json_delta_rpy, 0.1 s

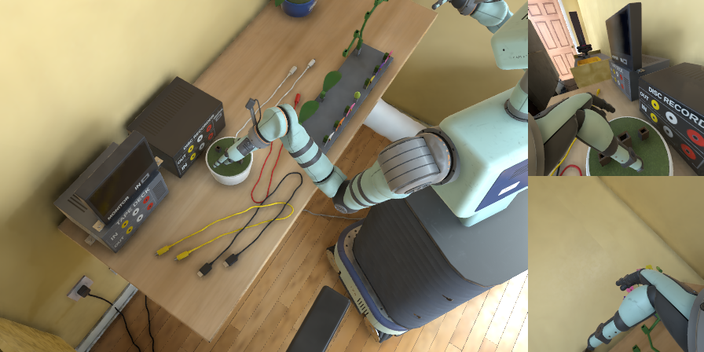R 489 -127 325, 7 99 12, 98 -9 19, 81, tips 13 -10 103, 18 89 104, 3 90 105. L 389 529 105, 50 28 -82, 48 -88 -1, 57, tips 12 8 104, 13 -85 105, 5 -37 62. Base. Camera -211 701 1182, 41 -20 -89, -44 -90 0

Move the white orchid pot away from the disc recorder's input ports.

{"left": {"position": {"x": 1.0, "y": -1.5, "z": -1.7}, "rotation": {"roll": -0.3, "pitch": 0.5, "yaw": 0.7}, "grip": 0.51, "thumb": {"thumb_x": -0.4, "thumb_y": -3.9, "thumb_z": -5.0}, "index": {"index_x": 0.0, "index_y": 3.8, "index_z": -4.5}}}
